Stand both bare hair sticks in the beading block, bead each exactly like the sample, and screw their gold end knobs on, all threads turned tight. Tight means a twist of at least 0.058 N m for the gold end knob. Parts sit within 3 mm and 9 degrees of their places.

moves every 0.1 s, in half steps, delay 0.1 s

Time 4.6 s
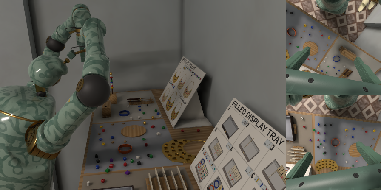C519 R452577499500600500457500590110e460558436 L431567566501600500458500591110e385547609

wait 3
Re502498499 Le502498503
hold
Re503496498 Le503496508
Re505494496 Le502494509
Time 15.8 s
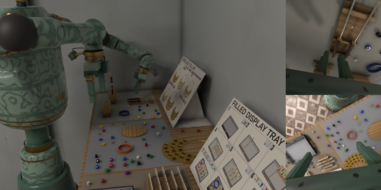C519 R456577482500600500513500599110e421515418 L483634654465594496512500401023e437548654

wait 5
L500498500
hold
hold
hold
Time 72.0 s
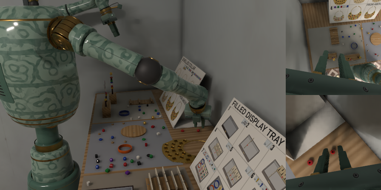C519 R558639544517587547594500465023e499556478 L461547660538592491475500403026e369516663

R495518507
R497522505
R498520504
R500514500
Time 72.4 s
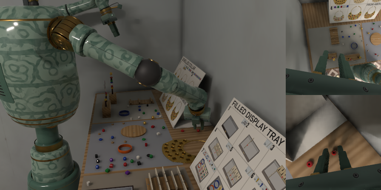C519 R557643545517587547594500466023e499558480 L461547660538592491475500403026e369516663

R497508500502502499500
hold
R500498500
R500498500500500500487
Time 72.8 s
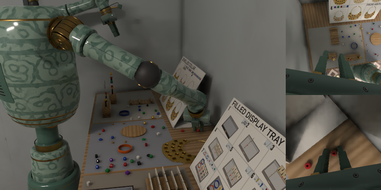C519 R557645545518586547594500465023e499559480 L461547660538592491475500403026e369516663

hold
hold
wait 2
R500490500
R497478500
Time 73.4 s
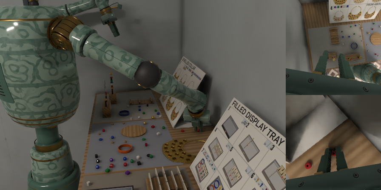C519 R557645545518586547594500465013e499559480 L461547660538592491475500403026e369516663

R489460499
R476448496
R451440495
R427436494
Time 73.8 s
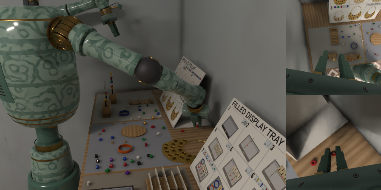C519 R555638545518586547593500464013e499554475 L461547660538592491475500403026e369516663

R411438493
R405442496500498503500
R402448505500494503500
R401452516501488502500
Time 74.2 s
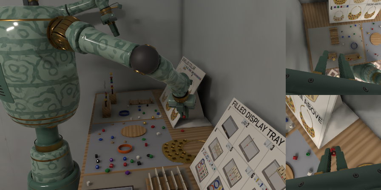C519 R536624544518586547594499465013e496539460 L461547660538592490475500403026e369516663

R401458529501482502500
R401462539500476500500
R401466549498470501500
R403470555500466503500
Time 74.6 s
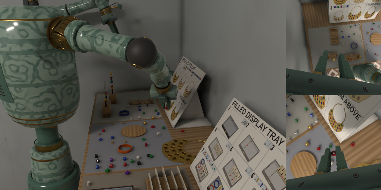C519 R516615550512586549598499478013e495537459 L461547660538592491475500403026e369516663

R406474561501464502500e516518530
R407476563500464500500
R411476565500464500500
R410476563500462503500
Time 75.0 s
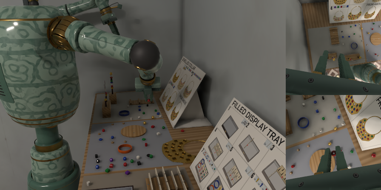C519 R499610561500587550600499501013e498540464 L461547660538592491475501403026e369516663

R411476565501462502500
R411476565500462500500
R411476562500464500500
R411474562500464500500
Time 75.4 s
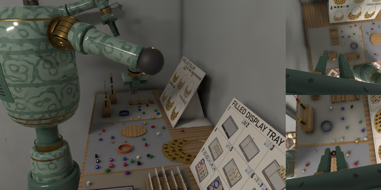C519 R480605575486587548596500528013e502548477 L461547660538592491475501403026e369516663

R411476562500466500500e515518597
R412476563501468502500
R416478561501472502500
R420480557500476500500
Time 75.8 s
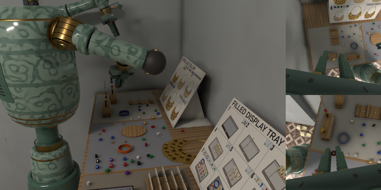C519 R461600588475587543586500551013e505553498 L461547660538592491475500403026e369516663

R431484549500480500500
R447488536500486500500
R469498522
R483506511
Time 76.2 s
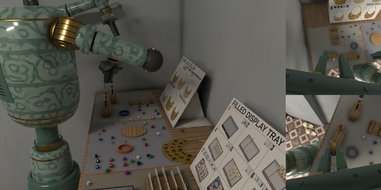C519 R447597598469587538578500563013e504554516 L461547660538592491475500403026e369516663

R494506502501500502500
hold
hold
hold
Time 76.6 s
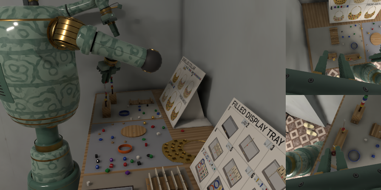C519 R445598600468587539577500564013e503556518 L461547660538592491475500403026e369516663

R493500508
R490502516
R486504518
R487506515
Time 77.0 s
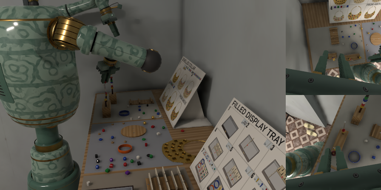C519 R444598601468587538577500564013e502556520 L461547660538592491475500403026e369516663

R492508509
R497510502
R500518500
R500528500
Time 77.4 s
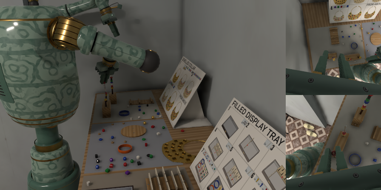C519 R442600604468587539577500564013e501558522 L461547660538592491475500403026e369516663

R499546498
R499562498
R500568497
R500564497
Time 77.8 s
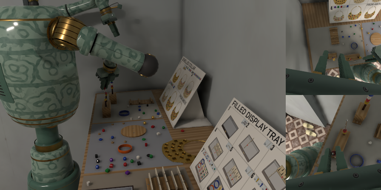C519 R442609604468587538577500564013e499562521 L461547660538592491475500403026e369516663

R499548498
R499530498500500500510
R499514498
hold
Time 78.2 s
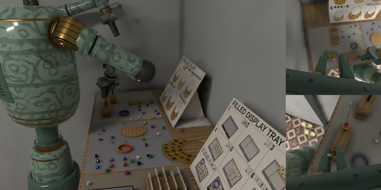C519 R442620604468587538577500564020e497567520 L461547660538592491475500403026e369516663

hold
hold
hold
R505496493
R513494487
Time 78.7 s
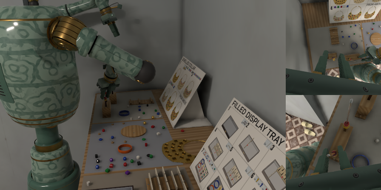C519 R442621604468587538577500564023e497567519 L461547660538592491475500403026e369516663

R526494477
R538498468
R557512463
R572526462
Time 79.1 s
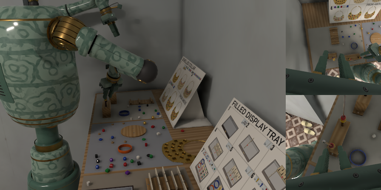C519 R447620599468587539577500564023e499565514 L461547660538592491475500403026e369516663

R582536462
R584540462
R583544463
R575546466
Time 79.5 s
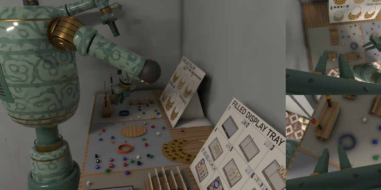C519 R464627591468586539577500564023e501562502 L461547660538592491475500403026e369516663

R559546474500500497500
R539544482
R520534490
R506522498
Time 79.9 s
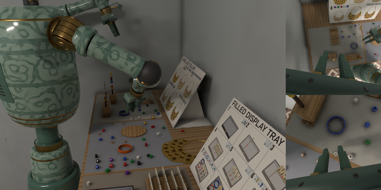C519 R476636586468587539577500564023e500563496 L461547660538592491475500403026e369516663

R500512500
hold
hold
hold
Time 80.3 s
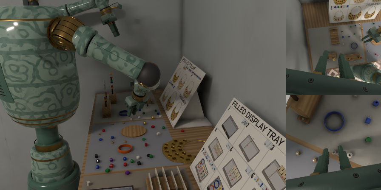C519 R477640586469587539577499564023e500564497 L461547660538592491475500403026e369516663

hold
R497504500
R497510500
R497516500
R497520500
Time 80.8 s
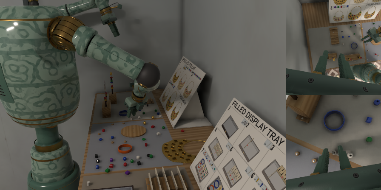C519 R477641586469587539577499564023e499565497 L461547660538592491475500403026e369516663

R497518500
R497512500
R500506500
R500502500
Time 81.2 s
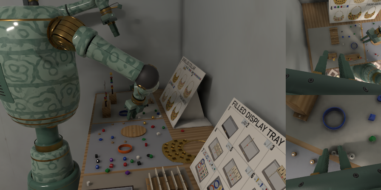C519 R477644586469587539577499564023e499566498 L461547660538592491475500403026e369516663

hold
R499498498500500500486
hold
hold
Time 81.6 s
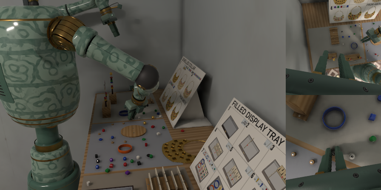C519 R477645586469587539577499564010e498566498 L461547660538592491475500403026e369516663

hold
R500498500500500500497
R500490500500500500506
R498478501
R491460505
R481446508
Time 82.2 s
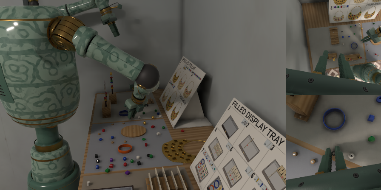C519 R477642586469587539577499564010e499565497 L461547660538592491475500403026e369516663

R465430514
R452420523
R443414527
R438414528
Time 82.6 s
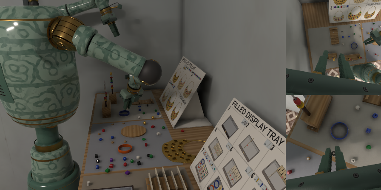C519 R470629589469587539577499563010e501561498 L461547660538592491475500403026e369516663

R437416526
R435418528
R438420528
R444426526
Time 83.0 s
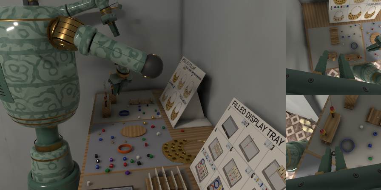C519 R457611595469587539577499564010e503558506 L461547660538592491475500403026e369516663

R453442521
R464458516
R476478508501500502500
R488496504
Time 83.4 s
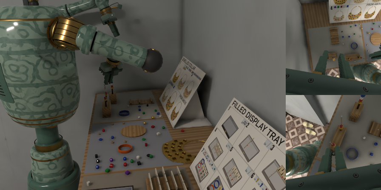C519 R447598599469587538577500564010e503555516 L461547660538592491475500403026e369516663

hold
hold
R499500498
hold
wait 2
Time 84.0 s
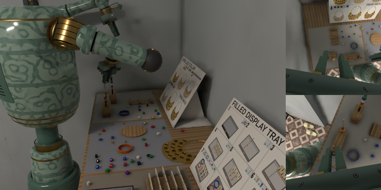C519 R445598600468587539577500564010e503555517 L461547660538592491475500403026e369516663

R495500507
R488502514
R484504518
R482506516
R489508511
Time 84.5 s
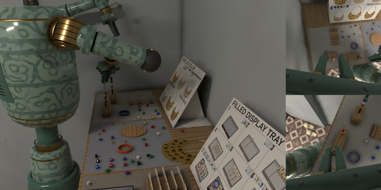C519 R443599603468587539577500564010e502556522 L461547660538592491475500403026e369516663

R495510504
R499512498
R499520498
R500536500
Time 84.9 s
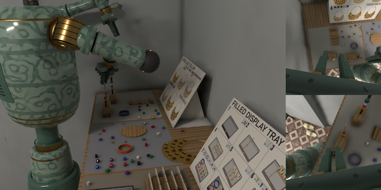C519 R442601604468587539577500564010e501557522 L461547660538592491475500403026e369516663

R500550500
R499560498
R499560498
R499544498
